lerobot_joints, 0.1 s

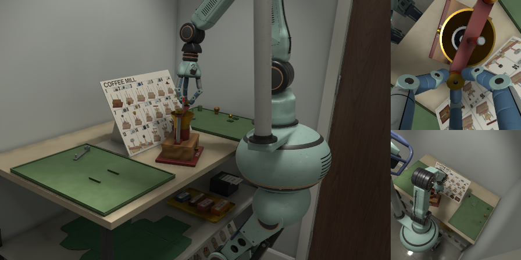R joints -11 0 135 13 41 -15, 284 98 205, -6 16 -99, 96 27 -2, 21, tips 0 -19 146, 17 8 147, -16 9 145. Torso joints 287. Base. Camera -533 1267 563, 52 -79 -32, -82 -56 6
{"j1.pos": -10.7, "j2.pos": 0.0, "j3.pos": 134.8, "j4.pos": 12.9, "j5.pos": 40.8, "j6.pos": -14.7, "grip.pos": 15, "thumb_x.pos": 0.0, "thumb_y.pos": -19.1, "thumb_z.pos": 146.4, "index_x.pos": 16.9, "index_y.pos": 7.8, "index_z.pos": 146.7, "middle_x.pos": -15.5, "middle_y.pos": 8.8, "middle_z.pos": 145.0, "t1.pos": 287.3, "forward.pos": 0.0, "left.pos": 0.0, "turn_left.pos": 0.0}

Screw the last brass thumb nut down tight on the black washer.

{"j1.pos": -10.8, "j2.pos": 0.0, "j3.pos": 134.8, "j4.pos": 12.8, "j5.pos": 40.7, "j6.pos": 12.4, "grip.pos": 4, "thumb_x.pos": 0.0, "thumb_y.pos": -11.1, "thumb_z.pos": 142.8, "index_x.pos": 3.1, "index_y.pos": 5.8, "index_z.pos": 140.7, "middle_x.pos": -8.4, "middle_y.pos": 3.8, "middle_z.pos": 142.0, "t1.pos": 287.3, "forward.pos": -0.1, "left.pos": -0.1, "turn_left.pos": 0.0}
